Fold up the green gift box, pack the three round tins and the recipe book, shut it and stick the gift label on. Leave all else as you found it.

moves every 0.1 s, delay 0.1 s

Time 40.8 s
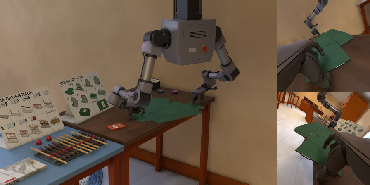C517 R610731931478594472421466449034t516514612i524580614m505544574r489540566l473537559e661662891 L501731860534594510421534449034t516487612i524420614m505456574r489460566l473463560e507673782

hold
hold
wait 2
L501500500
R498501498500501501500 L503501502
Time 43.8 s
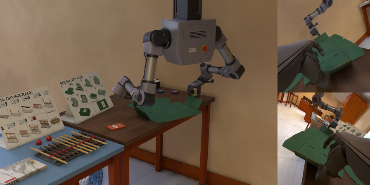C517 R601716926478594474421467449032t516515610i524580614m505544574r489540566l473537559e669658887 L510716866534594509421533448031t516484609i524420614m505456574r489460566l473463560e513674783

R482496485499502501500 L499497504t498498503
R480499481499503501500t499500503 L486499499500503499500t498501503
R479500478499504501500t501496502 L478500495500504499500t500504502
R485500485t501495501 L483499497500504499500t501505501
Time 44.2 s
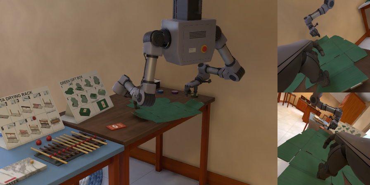C517 R594715919476593474419466452030t514518612i524580614m505544574r489540566l473537559e668660883 L508715867535593508420534451029t514482612i524420614m505456574r489460566l473463560e513675786

R494500494t501495500 L493500499t502505500
R507503504 L494503497
R518507510 L485508491
R523509513 L476509486
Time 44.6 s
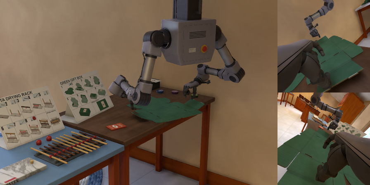C517 R593715917476593474419466453035t515513612i524580614m505544574r489540566l473537559e667661879 L503715866535593508419535453034t515487613i524420614m505456574r489460566l473463560e507673786

R526508515 L472507485
R525493514 L476493486
R522476512 L479477488
R513477507 L488478493
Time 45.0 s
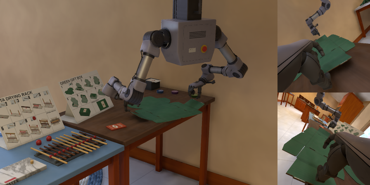C517 R603715923475593474419465453035t515512612i524580614m505544574r489540566l473537559e673655885 L493715860535593508419535453034t515488613i524420614m505456574r489460566l473463560e496668780

R505489503 L494489497
hold
hold
hold
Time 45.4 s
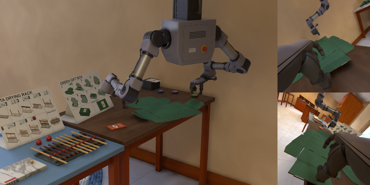C517 R606710924475593474419465453035t515512612i524580614m505544574r489540566l473537559e679648889 L490710858535593508419535453034t515488613i524420614m505456574r489460566l473463560e489664776

Lt509495502i501493502m500500503r500500501
Lt534476501i502476503m500494525r500501513l500500503
Lt550453490i504458498m500457550r499483543l500497521
Lt544434473i505452487m500404533r495434551l494466543
Lt512430461i504465484m500398502r492403524l486428532
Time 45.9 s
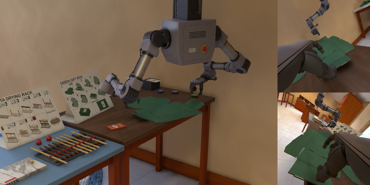C517 R606710924475593474419465453035t515512612i524580614m505544574r489540566l473537559e679648889 L490710858535593508419535453030t548468615i526396618m505450601r489461582l473463565e489664776

Lt489449468i502479485m500430478r492415493l483419503
Lt482473483i501490491m500479487
Lt490493497m500493494
Lt495498499r499493493
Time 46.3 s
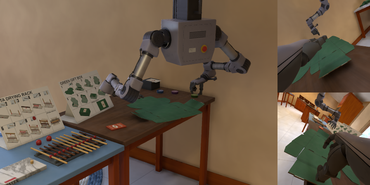C517 R606710924475593474419465453035t515512612i524580614m505544574r489540566l473537559e679649889 L491710858535593508419535453029t560398575i530359599m505349605r481362605l457383591e489664776

Rt509505502i501506502m500500503 Lt498499500
Rt534523502i502522504m500506525r500500513l500500504 Lm500498497
Rt551546491i504546496m500543550r499518543l499505524
Rt544565474i505552484m500596533r495566552l493537544 Ll500499500
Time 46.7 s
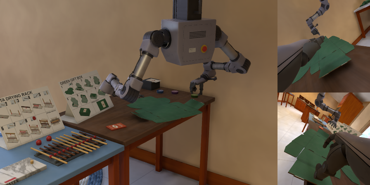C517 R606710924475593474419465453034t526517615i524588616m505543581r489539568l473537560e679649889 L490710858535593508419535453029t556396575i530357598m505346602r480356598l456379586e489664776

Rt513570461i504534485m500602502r492597524l485573530 Lt501500500m500499498
Rt490552468i502515489m500570478r492584493l484579502 Lm500499498
Ri501507493l490548486 Lm500498497l500500499
Ri501506494m500506494l497515490 Lt498499500l500499498
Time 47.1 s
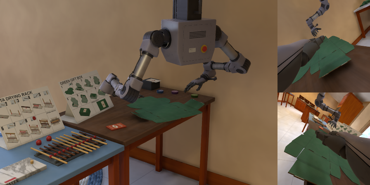C517 R605710924475593474419465453033t568594580i530637603m505647608r482628612l460602601e679649889 L490710858535593508419535453028t557396574i530357598m505349605r480356598l456378585e489664776

R501500500t495503499m500502498r499507493l499506494 Lt499500500m500497496
R513504503502504499500 L498504497500500503500l500499499
R528510507504508497500 L494510493500499505500l500499498
R543514510505512495500 L492516489500499507500
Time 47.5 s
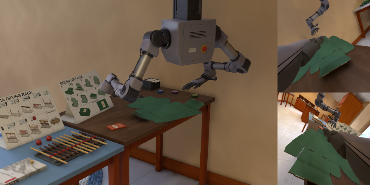C517 R607711925475594475418466455030t556604574i530643597m505654602r480643599l456621587e681647889 L490711858534594508418533453028t555396574i530357597m505349606r480356598l456379587e489664776

R550516512506514494500 L489519487499498508500
R553518513506515493500t501500500 L488520487499498509500
R554520514506516493500 L488521486499498510500
R548521512506514494500 L490520487500499509500
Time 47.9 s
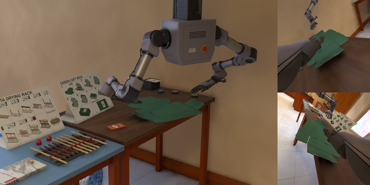C517 R627717930480597487408476469030t556604574i530643597m505654602r480644598l456622586e692629892 L485718853524597507416524451028t556396574i530357597m505349606r480356598l456380588e490663772

R540521510506511495500t497501500 L491518489500499507500
R526523507504508497500t496501500 L493515493500499505500
R515525504502505498500t497501500 L496512496
R504527501t500500501 L499509498
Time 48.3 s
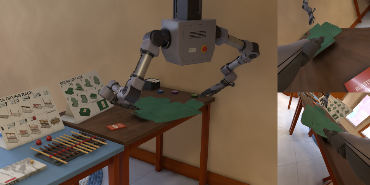C517 R644726935485599497403485484030t555604574i530643597m505654602r480644598l456622586e694625892 L481726849514599507415515449028t556396574i530357597m505349606r480356598l456380588e492663769

R499530499t502500500 L499508500
R491526497500499501500t502499500 L500507500
R485518494500497502500 L500506500
R476511492500493503500t500500499 L500506501500500501500
